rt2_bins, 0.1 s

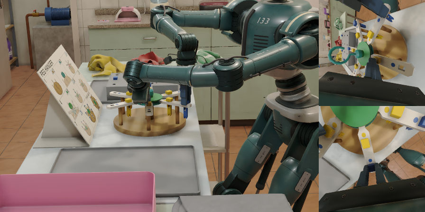R 366 -35 112, 2 -1 -100, -76 -65 -1, 18. L 497 -69 130, -40 -65 -65, 33 56 -76, 0. Base. Camera 1038 1613 697, -31 -89 -32, -94 34 -3

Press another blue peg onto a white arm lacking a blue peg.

0 128 128 128 128 128 128 181 128 128 128 128 128 128 255 128 128 128
